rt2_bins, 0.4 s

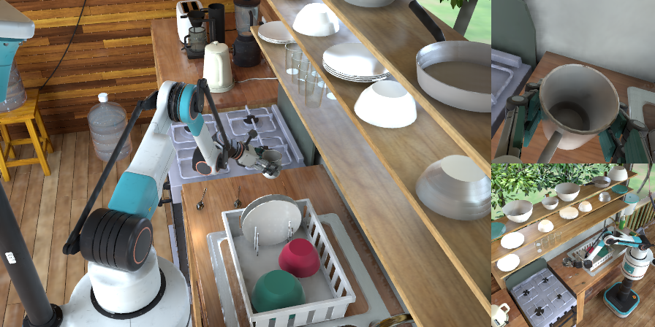R 642 -543 148, 7 -83 -56, -100 -9 0, 69. Camera -783 -115 1334, 76 -17 -62, -22 -98 0

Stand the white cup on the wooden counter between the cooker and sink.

0 128 128 114 128 128 128 129
